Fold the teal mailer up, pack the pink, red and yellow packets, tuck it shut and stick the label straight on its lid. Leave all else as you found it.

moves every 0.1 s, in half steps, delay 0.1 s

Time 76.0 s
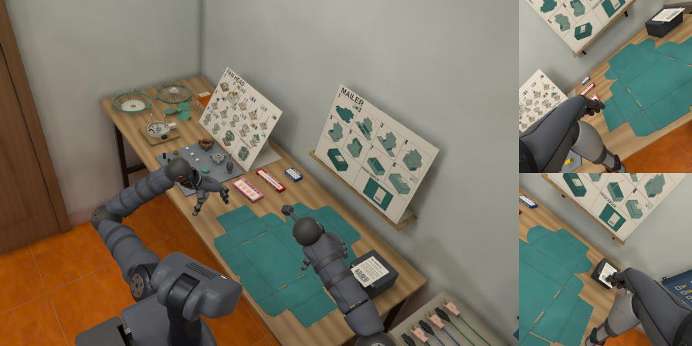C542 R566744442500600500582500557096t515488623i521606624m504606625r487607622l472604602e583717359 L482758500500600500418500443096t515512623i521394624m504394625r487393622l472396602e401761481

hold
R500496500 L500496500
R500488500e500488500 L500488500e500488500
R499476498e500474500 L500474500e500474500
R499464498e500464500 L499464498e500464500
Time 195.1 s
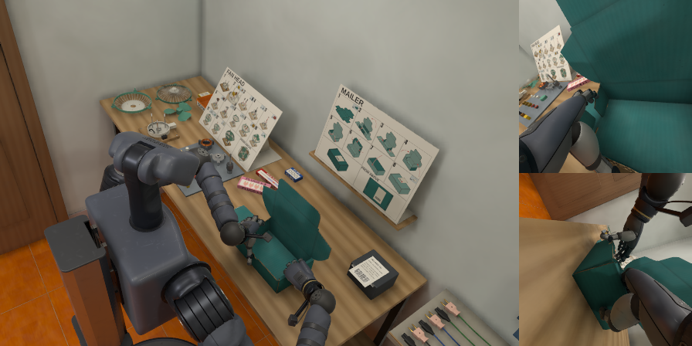C542 R556794460518580558430469564008t510535622i520560624m504556624r488557622l472561610e540766345 L523788486525597504478510403096t515536606i522370607m504370608r487369604l469375583e469735529

Rt507515495r500499499
Li496510505
Rt507515496r500498499 Li496510506
R498550501r500499500
R500540500 Li496510506
R500526500
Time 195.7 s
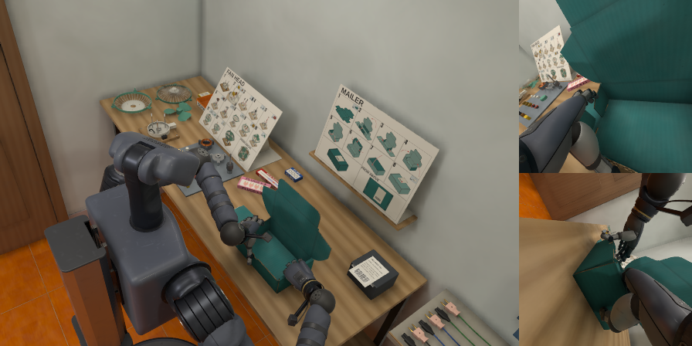C542 R556794460517580557430469564008t510535622i520559624m504556624r487557621l472560610e541766345 L523788486525597504478510403096t515536606i521370606m504370608r487369604l469375583e469735529

R500514500
R500504500
R498500501 L504506502
R498496501 L504504502t500500501i499511507m501500500
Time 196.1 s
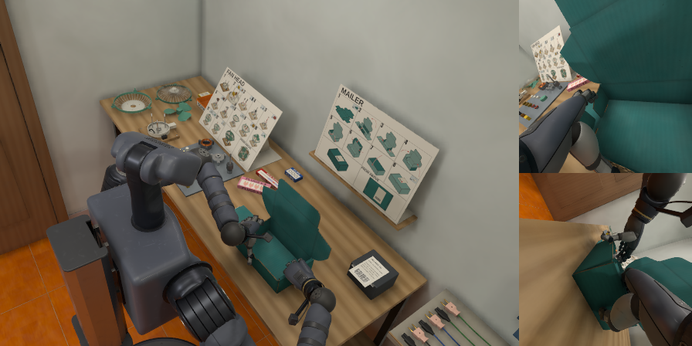C542 R556793460518580557429470563009t511534623i521558624m504557624r487557622l472560610e541766345 L523788486524597505478510403096t515536606i519371607m503370608r487369604l469375583e469735529

R500494500 L506504501t501500501
R499494498t504517494i500497499m500499499 L504502502i500509506
hold
R497496500t503517494i500498499 Li501507504
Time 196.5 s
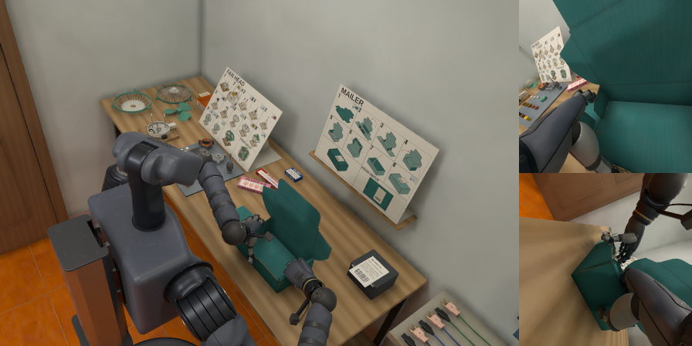C542 R557793460517580558428470563009t513534623i521558624m504557624r487557622l473560610e541766345 L524787486524597504478510403096t514536606i519373609m504370608r487369604l469375583e469734529

Rt502517494 L501508502i501506504
Lt502500500i501505503
Li502504503
Li502504503
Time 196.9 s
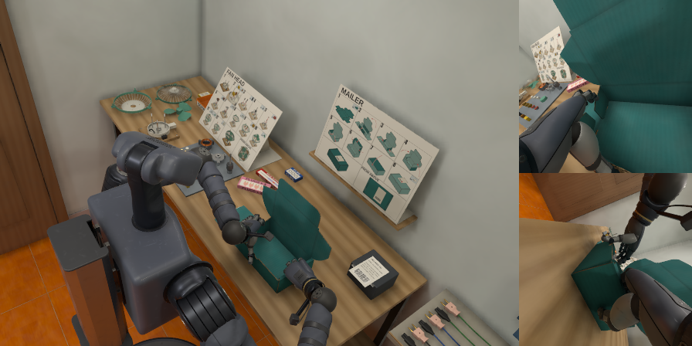C542 R556792460517579558428470562010t512534623i521558623m504557624r487557622l473560610e541766345 L524787486524597504478510403096t515536606i519373609m504370608r487369604l469375583e469734529

Rt501513496l500499500 Li502503502
R498496501t500505499i500499500m500499500l500499500 Li502503502
R498494501t500499500i500501500m500501500r500501500l500501500 L501506502496500501500i502502502
Rt500498500i500502500m500502500r500503500l500503500 Lt501500499
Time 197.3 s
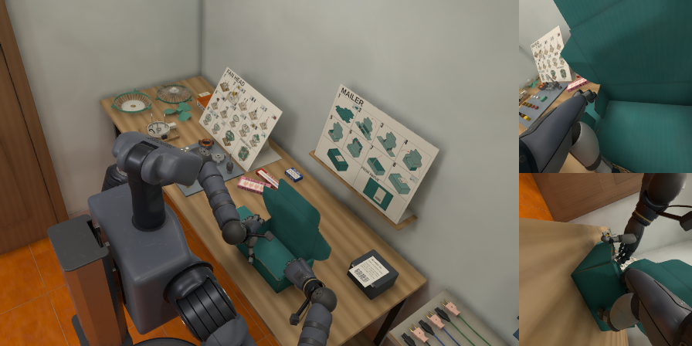C542 R556792460517579559428469562013t512531624i521559624m504558624r487557622l473560610e541766345 L524787486525597504479509403096t515536606i521372609m504370608r487369604l469375583e469735529

Rt500498499i500504500m500504500r500504500 L501504502497500500500i501502501
Rl500503500 L501504502499500498500
Rl500502500 L501502502500500497500i500502501
Li500501501e503492500
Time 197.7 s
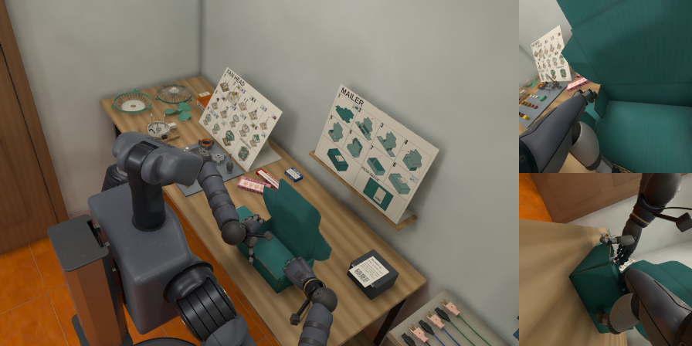C542 R556792460516579560427468561020t512528623i521564624m504562624r487561622l473564610e541766345 L524787487526596504479510403096t516537605i522372608m504370608r487369604l469375583e469735529

Lt500499501
hold
Rt500502500i500498499 Lt499499501i499499499
Lt499499501i499498498
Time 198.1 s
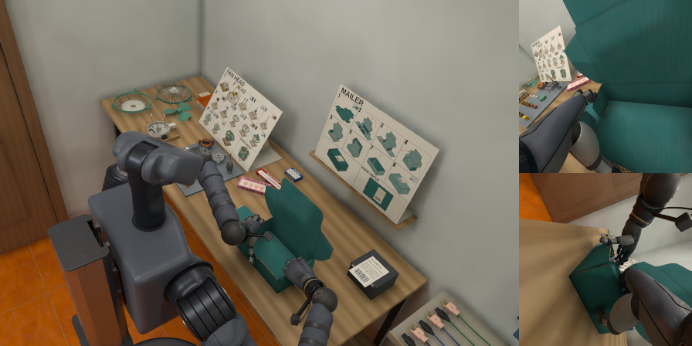C542 R556792460516579560427468561020t512528623i521564624m504562624r487561622l473564610e541766345 L524787487526596504479510403096t515536606i521371608m504369608r487369604l469375583e469734530

Li499498498
R499498498i500498500
R496496498i500497500 Li500499499
R496498498t500502500 Lm500501501
Ri500497499 Lt500500501
Rt500503499 Li500499500
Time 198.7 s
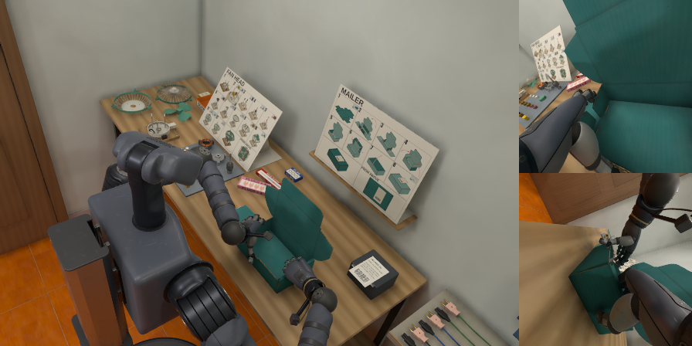C542 R556791460516579560427468561020t512528624i521563624m504562624r487561622l473564610e541766345 L524787487526596504479510403096t515536606i521371607m504369608r487369604l469375583e469734530

hold
Rt500504499
hold
Rt503500501i500504502m500497501r500495500l500494499 Lt501500499i499499499m500501501
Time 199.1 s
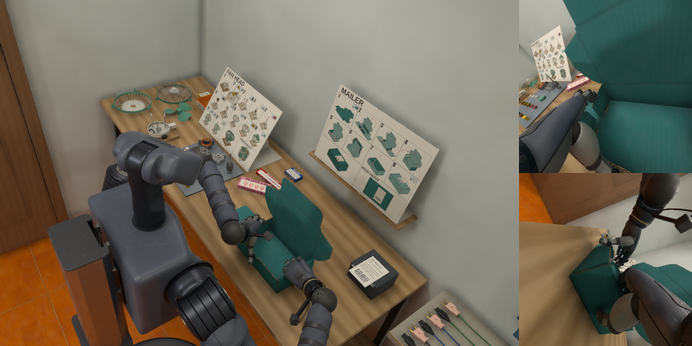C542 R556791460516579560427468561019t512528623i521563624m504562624r487561622l473564610e541766345 L524787487526596504479510403096t514536607i521371607m504369608r487369604l469375583e469734530

R503500500t503498501i500505502 L500500500502500499500
Rm500496501r500495500l500494500
R501500502t501511498i500496499m500499499r500501500l500501500
R501500502t502528491i500487496m500496497r500502500
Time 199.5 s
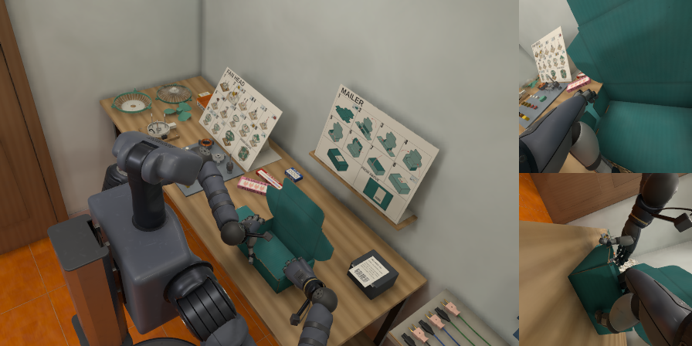C542 R556791460516579560427468561023t515526624i521567626m504560626r487557622l473558609e541766345 L524787487527596505479511403096t516536606i520370607m504370609r487369604l469375583e469734529

Rt504541482i499480493m500492495 Li501500500
Rt505536482i499482493m500489495r501498499l500499500 Lm500500499
Rt505535482m501489496r501493497l500496499
Rt505535482i500487496r501494498 Li501501501
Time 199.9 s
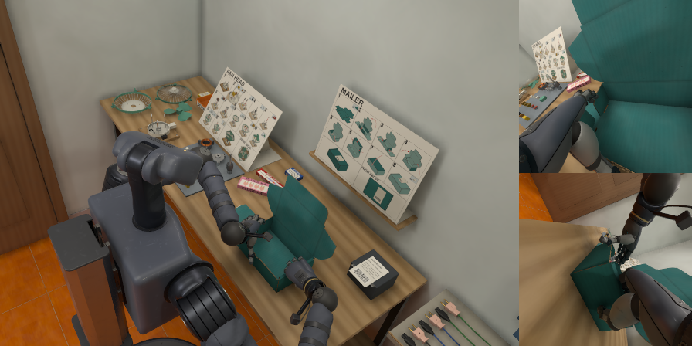C542 R557792460517579558428470562005t514536623i520556622m504556623r488557621l473560609e541766345 L524787487527596505479511403096t515536606i521369606m504370608r487369604l469375583e469734529

Rt505536481l501495499 L501502502
Rm500492496
Li501502501
hold
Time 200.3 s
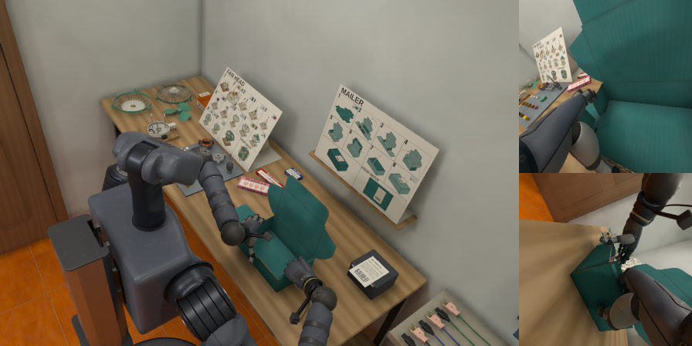C542 R556791460517580558428470562005t514535623i521555623m505555624r488556621l473559609e541766345 L524787487527596506479512403096t515536606i521369606m504370608r487369604l469375583e469734529

R499500498t504534483i499490496m500493497l501496499
R497508500t503529486i499493497m500495497r500498499 Li500502502
R497518500t503526489i500495498m500496498 L501502502
R497526500t502523490i500497499r500499500
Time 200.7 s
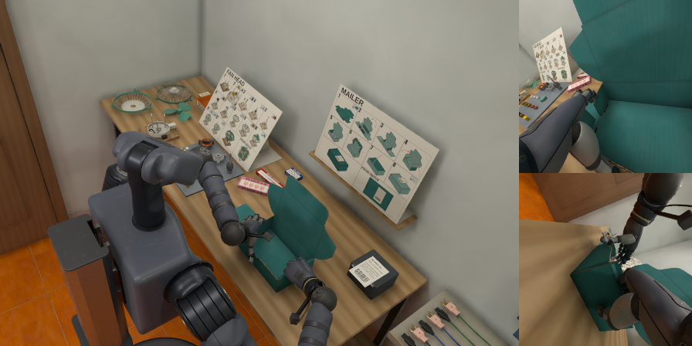C542 R556792460518579559428470562005t513535623i520556623m504555624r488556621l472558609e541766345 L524787487527596506479512403096t515536606i521369606m504370608r487369604l469375583e469734529

R497534500t502521492m500497499 L504502502i500503502
R497542500t504520493i500495499l500499500
R498548501t505519493m500497499r500498499
R498552501t505518494i500495499m500497499 L505504504i500503502
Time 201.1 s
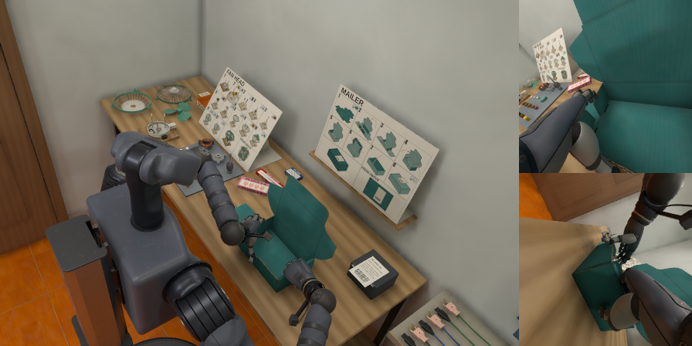C542 R556793460518579559428469563006t511536623i520557623m504556624r488556621l471559609e540766345 L524787487527596506479512403096t515536606i521370607m504370608r487369604l469375583e469734529

R498556501
Rt506517495l501497499
L508506504
Rt507517495m500498499r500499500
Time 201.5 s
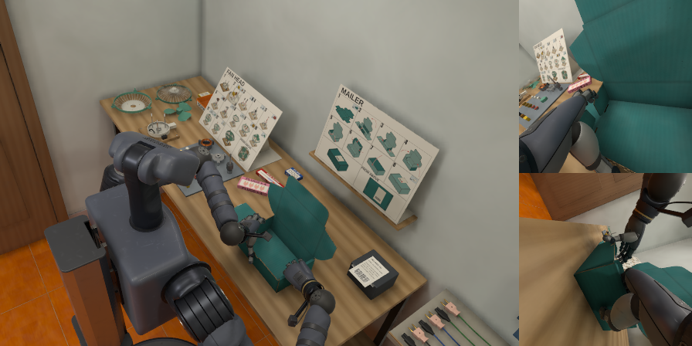C542 R556794460518579558429469564007t509535622i520558624m504555624r488556621l471559609e540767345 L524786487528596506479512403096t515536606i521370606m504370608r487369604l469375583e469734529

Li500504503
R501544502t505512497i500496499l501499500 L506498501t500496505i500507506m500505505r500506505l502504505
R501524502t502504499i500499500m500499500 L500466497t500488510i500513511m500512511r500513510l503510511
R501504502t500499500i500501500m500501500r500501500l500501500 L494440499497504502500r500512510l502510511e505456514
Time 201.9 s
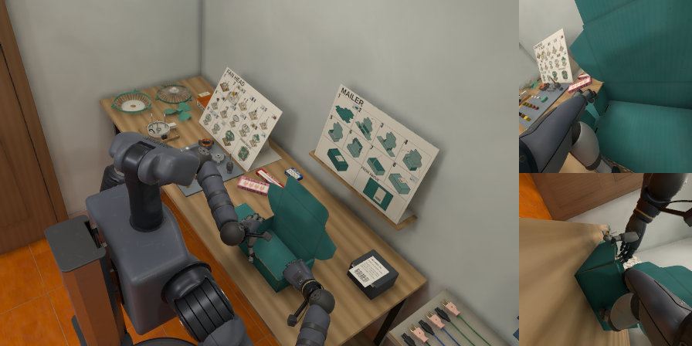C542 R556794460518580558429470564007t509535623i520558624m504555624r487556621l471559609e540766345 L524785487527596506479512403096t515534609i521372609m504372610r487372607l470377586e470733530

R500490503t500498500i500503500m500502500r500503500l500503500 L488446514500516507500t500490507i500514510m500513509r500512509l501511510e488440528
R500474503t500496500i500505500m500504500r500504500l499505500 L482466530504530509500t500494504i500514509m500513508r500511508l500512509e458444542
R497446502t500496500i500506501m500505500r500506500l500505500 L478478538505534511500i500514507m500513506r500512507l500511508e443448545
R497426500t504492501i500511502m500511501r500510500l500510500 L478482538506534513500t500497502i500514505m500512504r500513504l501510506
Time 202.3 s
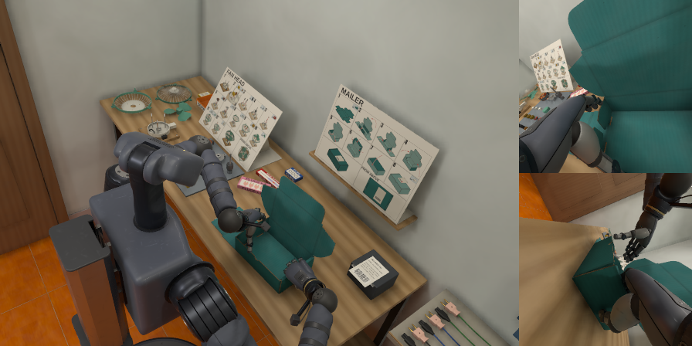C542 R556788460516579559428469561016t509530623i520563624m504559624r487560621l471563609e542765345 L520775492522597503461512409096t515521618i521392623m504391624r487389620l471394601e463721537

R502418499t505493501i501508501m500510501r500510500l500510500 L482482537505534514500t500496502i500511502m500512501r500513502l501508505
R500428500498502501500t504495501i501504500l501507500 L482484537504536512500t500493504i500510501m500511501r500512500l501507504
R491456509487508506500t502499501i501500500 L480484538505536511500t500490504i500512500m500513500r500512500l500504502
R484484516478516511500t501500501 L479482537505534511500t500488504i500512500m500513500r500512500l500506503
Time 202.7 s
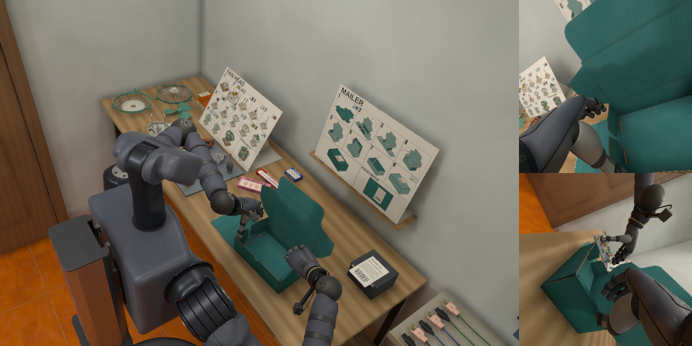C542 R556774460516581556430470564031t514523624i521570625m504569625r487570621l472573609e547760346 L516771500514599503437511423093t515514622i521407626m504405625r487405622l473403606e448712544

R481498518475518513500 L481482535504534512500t500488502i500511500m500512500r500512500l500511503
R482500515475518513500t501500500 L480484538505534511500t500488501i500510500m500512500r500512500l500512502
R482498515475520513500e511498519 L476492539504534509500t500487500i500505500m500505500r500505500l500507501e414476509
R483498517475520513500e522492541 L472502540503536505500t500488500i500504500m500505500r500505500l500505500e406484505
